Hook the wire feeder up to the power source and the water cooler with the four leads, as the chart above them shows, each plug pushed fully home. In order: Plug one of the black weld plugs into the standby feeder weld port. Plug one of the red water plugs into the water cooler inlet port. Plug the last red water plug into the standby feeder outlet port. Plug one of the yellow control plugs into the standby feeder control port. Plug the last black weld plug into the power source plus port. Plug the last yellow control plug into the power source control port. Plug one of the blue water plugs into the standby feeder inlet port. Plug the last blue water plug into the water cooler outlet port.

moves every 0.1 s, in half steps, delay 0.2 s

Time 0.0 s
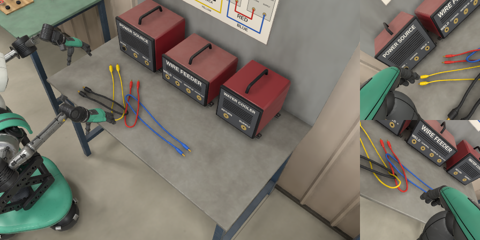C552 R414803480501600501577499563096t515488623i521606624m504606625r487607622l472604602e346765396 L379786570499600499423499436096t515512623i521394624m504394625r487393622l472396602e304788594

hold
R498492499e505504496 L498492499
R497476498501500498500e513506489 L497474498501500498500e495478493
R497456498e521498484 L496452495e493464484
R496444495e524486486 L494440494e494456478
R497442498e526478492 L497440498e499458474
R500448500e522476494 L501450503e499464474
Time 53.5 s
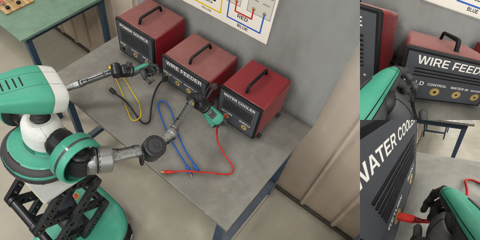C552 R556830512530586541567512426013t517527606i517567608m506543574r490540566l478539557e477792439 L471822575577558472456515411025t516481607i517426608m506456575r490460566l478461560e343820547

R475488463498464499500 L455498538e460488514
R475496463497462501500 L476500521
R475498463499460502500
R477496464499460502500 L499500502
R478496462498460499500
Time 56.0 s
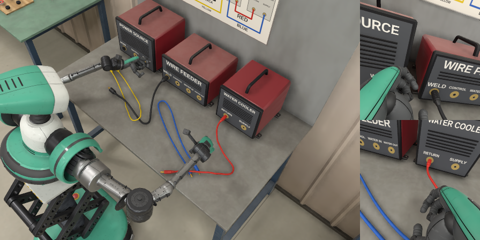C552 R523827466463589527565505576012t517528607i517566608m506544574r490540567l479539559e469776373 L460822584577557471456515411025t516481607i517426608m506456575r490460566l478461560e334817550

R475512467501460498500
R475512467500460500500
R475512467500460500500
R474510469500460500500
R472512468501460498500
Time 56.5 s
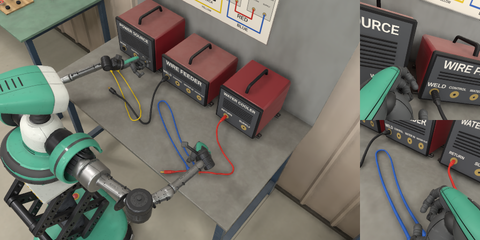C552 R516831456457590511532503595012t517528607i517566608m506544574r490540567l479539559e468776373 L460822584577557471456515411025t516481607i517426608m506456575r490460566l478461560e334817550

R472512468501460498500
R474512464498462499500
R475510467500464500500
R478508474500470500500
R483506481500478500500
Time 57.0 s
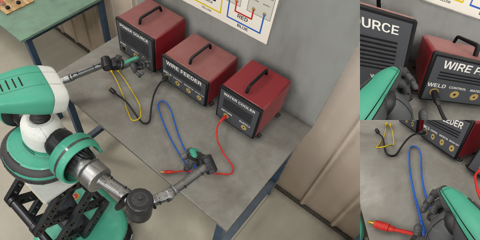C552 R510834448457590498502503600012t517528607i517566608m506544574r490540567l479539559e469777373 L460822584577557471456515411025t516481607i517426608m506456575r490460566l478461560e334817550

R491504488500488500500
hold
hold
hold
R486510501498502499500
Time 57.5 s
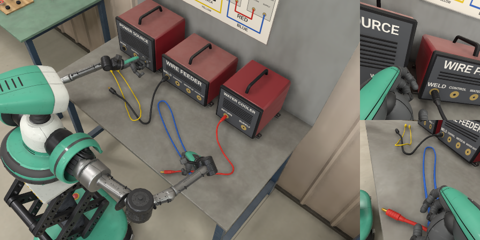C552 R507835445458590494491502600012t517528607i517566608m506544574r490540567l479539559e469778373 L460822584577557471456515411025t516481607i517426608m506456575r490460566l478461560e334817550

R471524502498504499500
R458538501500508500500
R456542500500508500500
R465544500500506500500
R481538501
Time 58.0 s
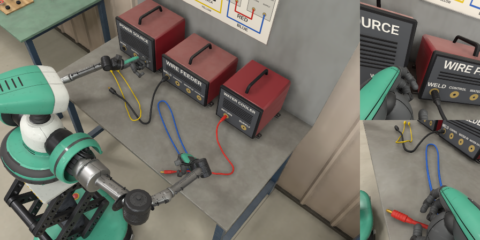C552 R500842445458591495496503600012t517528607i517566608m506544574r490540567l479539559e466774370 L460822584577557471456515411025t516481607i517426608m506456575r490460566l478461560e334817550

R493532500
R498526499
R498516499
R498508499500502500500l500500501
Rr500501500
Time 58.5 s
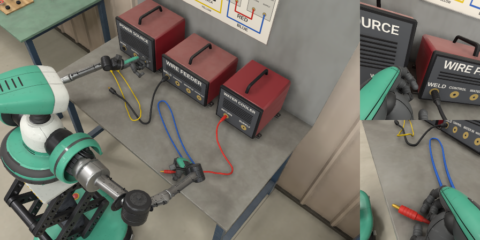C552 R498849446458591496497503600012t517528607i517566608m506544574r490540566l479539559e466774370 L460822584577557471456515411025t516481607i517426608m506456575r490460566l478461560e334817550

hold
Rt500502500i500498501
Rt500505500i500496501
Ri500495501
Ri501495500
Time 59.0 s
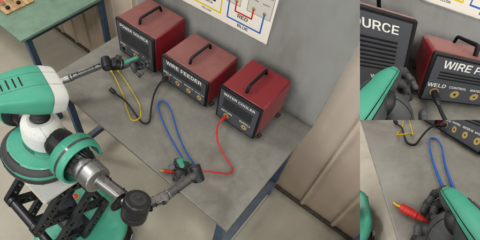C552 R498849446458591497498503600009t517530607i518564608m506544574r490541566l479539559e466774370 L460822584577557471456515411025t516481607i517426608m506456575r490460566l478461560e334817550

Ri501495500
Rt500501500i501495500
Rt500502500i500495500
Rt500503500i499500500
Rt500500499i500498499
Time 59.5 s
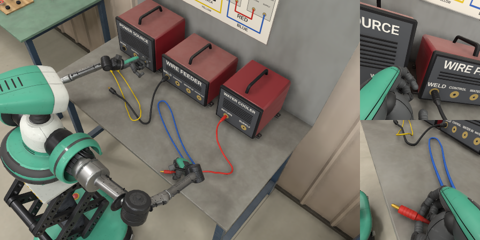C552 R498849446458591496498503600002t517534607i519557608m506544574r490541566l479539559e466774370 L460822584577557471456515411025t516481607i517426608m506456575r490460566l478461560e334817550

Rt501504497i501495497m500500498r500500499l500500499
Rt501507496i502491496m500500497r500500497l500500497
Rt501509495i502491495m500500497l501500497
Rt501509496m500500497r500500497l501501497
Ri501491496m500500497r500500497
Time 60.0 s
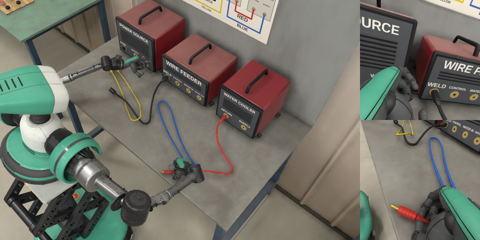C552 R498849446458591496498503600000t518535606i519556607m507544572r490540563l479539557e466774370 L460822584577557471456515411025t516481607i517426608m506456575r490460566l478461560e334817550

R501500498m500500497l500501498
Rm500500497r500500497l500500498
hold
Rt501510495m500500497r500501497l500501498
R500500500
R500490500m500500497r500501498l500501498
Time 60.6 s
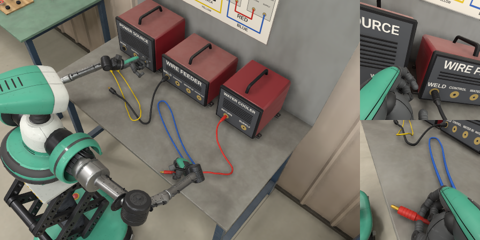C552 R498849446458591496498503600000t518535606i519555607m507544567r490541559l479540553e466774370 L460822584577557471456515411025t516481607i517426608m506456575r490460566l478461560e334817550

R502476501
R501454510501508503500t501508496i502492496m500501498r500501498l500501499
R500436523501518505500t501505498i501495498e489488487
R498416536502528508500
R500404544501536510500t500505498
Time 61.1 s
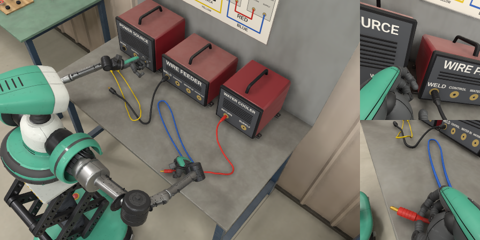C552 R498843447457590498501503600000t518535606i519555608m507544563r490542557l478542551e465772368 L461822584577557471456515411025t516481607i517426608m506456575r490460566l478461560e334817550

R499398546501538510500
R498400547501538510500m500500501
R500406548501538510500
R500414551501540510500
R501426554502540508500
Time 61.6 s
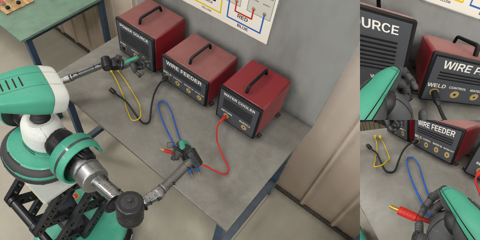C552 R497818459451586513531503595001t517534607i519555608m507545563r490542556l478542551e461767365 L460822584577557471456515411025t516481607i517426608m506456575r490460566l478461560e334818550

R502438557503540506500r499500500
R504454558502540504500l500499501
R503466559502540504500
R504478560501540503500
R505488563500542500500t501507497i501494497r500501500l501500500
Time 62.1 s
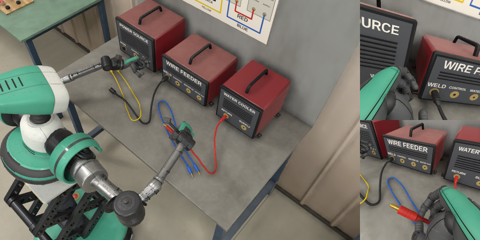C552 R498802473454583531562505579001t517534607i519555608m507545564r490542556l478542551e463767367 L460822584577557471456515411025t516481607i517426608m506456575r490460566l478461560e334818550

R505496563500542500500t501508496i501493496m500500499
R505498563500540500500t501509496i501492496
R505498563500540500500t501510495i502491495r500500499
R507500564501542498500i502490495l500500499
R505500563501542498500
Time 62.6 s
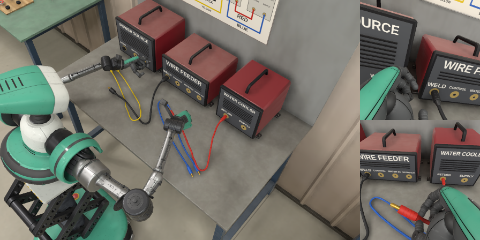C552 R500800490466582545585506553000t517535607i519555608m507545563r490543557l478541551e471778376 L460822584577558471456515411025t516481607i517426608m506456575r490460566l478461560e334818550

R505500563498542499500t501510495
R504500565498542499500
R504502565498542499500e524536597
R505508563498540499500
R507514560499540497500
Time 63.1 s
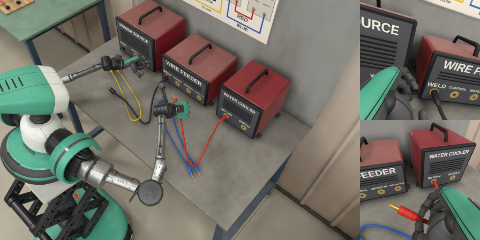C552 R502800508487582555599506515000t517535607i519555608m507545563r490543556l478541551e479792398 L460822584577558471456515411025t516481607i517426608m506456575r490460566l478461560e334818550

R509526556498540499500
R510536550498540499500
R513546545498540499500
R515556541498542499500
R517564538498542499500
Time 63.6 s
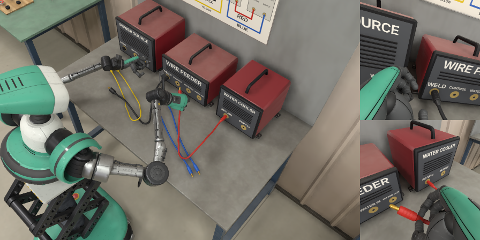C552 R505806521505583556599505484000t517535607i519555608m507545563r490543556l478541551e479798420 L460822584577558471456515411025t516481607i517426608m506456575r490460566l478461560e334818550

R518570533497540501500
R521574528497538501500e479518560
R520574525500536500500e479514557
R521568524500534500500
R519564523502532501500
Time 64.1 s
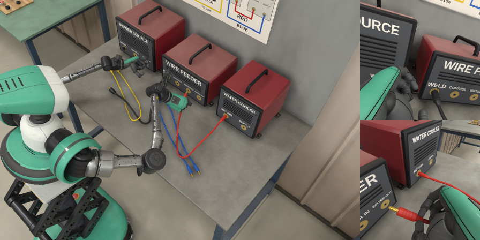C552 R512825530524583549585506448000t517535607i519555608m507545563r490543556l478541551e474803437 L460822584577558471456515411025t516481607i517426608m506456575r490460566l478461560e334818550

R517556522503528502500
R514552520506524501500
R516542516508520502500
R514532512508516502500
R508518507506508501500
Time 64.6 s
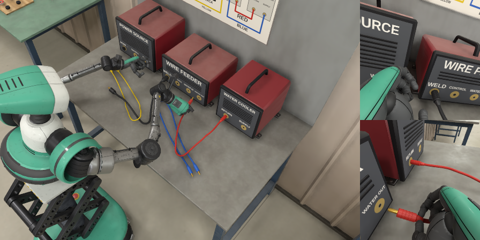C552 R516838535534582545572509431000t517535607i519555608m507545563r490543556l478541551e467807449 L460822584577558471456515411025t516481607i517426608m506456575r490460566l478461560e334818550

hold
Rt502508496i501493496
R500498500t502505497i501495497
hold
Rl500500501
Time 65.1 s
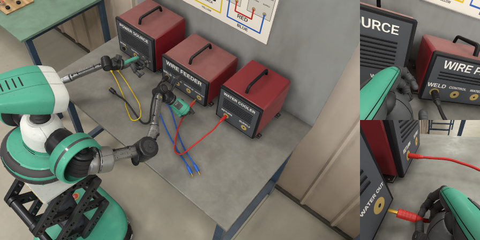C552 R518842537535581547568512428000t516535607i519555608m507545563r490543556l478541551e466807450 L460822584577557471456515411025t516481607i517426608m506456575r490460566l478461560e334818550

R500498500m500500501r500500501
R508500502
R515502506
R518502508500502500500
R515500511
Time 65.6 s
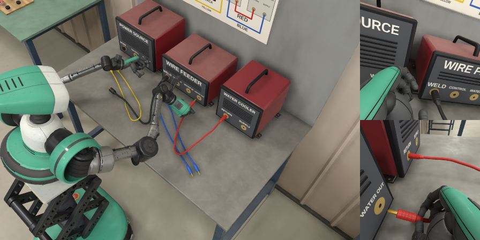C552 R519842537535581546568512428001t517534607i519555608m507545564r490543557l478542551e466807451 L460822584577557471456515411025t516481607i517426608m506456575r490460566l478461560e334818550

R513498510
R509496508
R507494508
R506494506
R502492504499498502500
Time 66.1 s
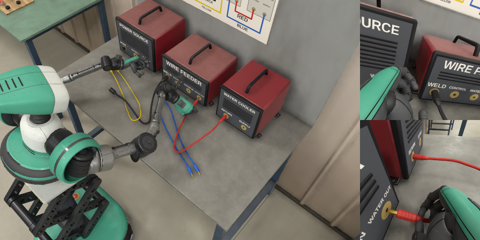C552 R522842540535581546568512427001t517534607i519555608m507545564r490543557l478542551e465805455 L460822584577557471456515411025t516481607i517426608m506456575r490460566l478461560e334818550

R499488502498496503500
R499486502495496504500t502507497i501494497
R499486502495496504500t502508497i501493497m500500499r500501499
R500486504495496504500t502509496i501492496
R500486504497496505500i501491495
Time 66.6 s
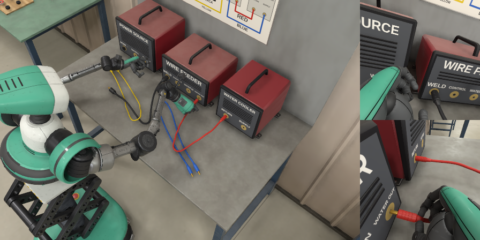C552 R522839540532584545569512429001t516534607i519555608m507545563r490543557l478542551e465803456 L460822584577557471456515411025t516481607i517426608m506456575r490460566l478461560e334818550

R500486504497496505500t503510495i502490495l501500499
R500486504496496502500t503511494i502490494
R500490504
Rt502511495
hold
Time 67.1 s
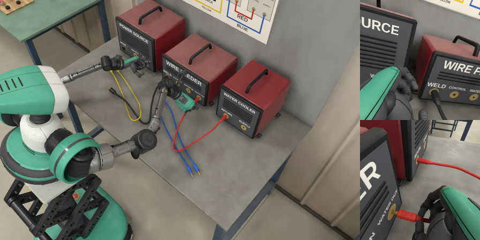C552 R522837541528586543571512430000t516535607i519555608m507545563r490543556l478542551e465801457 L460822584577557471456515411025t516481607i517426608m506456575r490460566l478461560e334818550

hold
R503498506t503512493i503488493
R506498510t503513493
R506498513
R508498514
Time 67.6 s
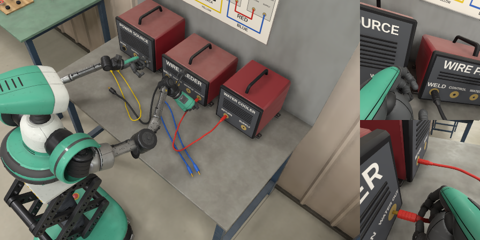C552 R523837541528586543571512430000t516535607i518555608m507545563r490543556l478541551e464800458 L460822584577557471456515411025t516481607i517426608m506456575r490460566l478461560e334818550

R508498514
R512498516
R513498517
R515498518
hold
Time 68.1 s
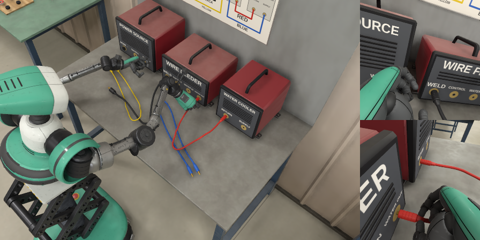C552 R524837543528586543571512430000t515535606i518556608m507545563r490543556l478541551e463798461 L460821584577557472456515412025t516481607i517426608m506456575r490460566l478461560e334818550

hold
R507500508
R502500504
R499500502
R497500498
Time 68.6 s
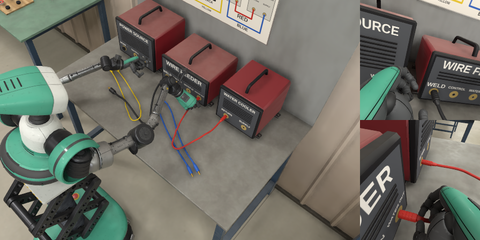C552 R524837543528586543571511430000t515535606i518556608m507545563r490543556l478541551e463799461 L460821584577557472456515411025t516481607i517426608m506456575r490460566l478461560e334818550

hold
R498498499499500502500
Rt503509496i502491495
Rt502506497i501493496
hold
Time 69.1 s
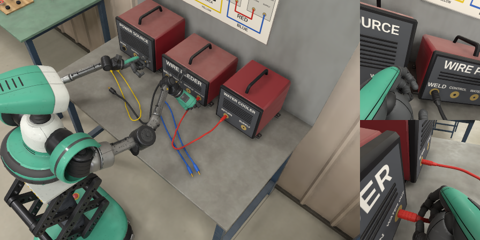C552 R524837543528586542571512430000t516535607i519555609m507545563r490543556l478541550e463799460 L460822585577557471456515411025t516481607i517426608m506456575r490460566l478461560e334818550

hold
Rt502504500i501496499m500500501r500500501l500500501 L513492478500502500500
R498500499t501494508i498509509m500499505r500500503l501499503 L529484454500506500500
Rt500478515i497523513m500501507r500496506l501498507 L544474428500508500500
R499498497t498472514i497528512m500499509r500497508l500498505e507496495 L553470417500510500500
R498478496i499521506m500499507l500499503e511490493 L556468412500512500500
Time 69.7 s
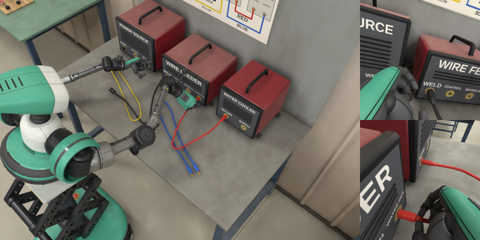C552 R524837543528586543571512430013t517527615i517566618m507544567r490542559l479540554e463799460 L465819576576558469453515413025t516481607i517426608m506456575r490460566l478461560e338818549

R495458493500498500500t499488502i500512502r500501503l500500503 L555468414500512500500
R488448489500490500500i500506501r500500502 L545472427500508500500
R483454481498480499500 L531480446500506500500
R480470479497470498500 L515490470
R480486479497464498500 L506496490
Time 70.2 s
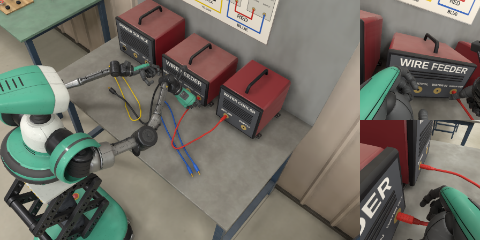C552 R522829541526586544574511433047t515504623i515589624m507543574r490540566l479539559e468798455 L477813558573558463446514417025t516481607i517426608m506456575r490460566l478461560e350819546

R480494479497462498500
R480494479496462500500
R480494479496462500500
R480494479497460498500e520500442
R480496479497460498500
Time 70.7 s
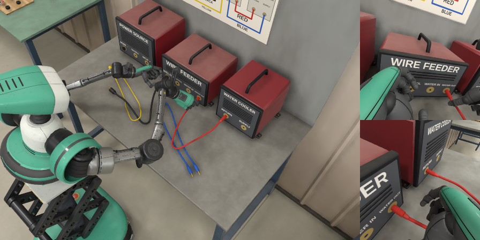C552 R516825536513587547591508459047t515504623i515590624m507543574r490540566l479539559e474802440 L478812555573558462445514417025t516481607i517426608m506456575r490460566l478461560e350818545

R479494481497462498500
R479494481497462498500
R481494482497460498500
R482494480496460500500
R480494479496462500500
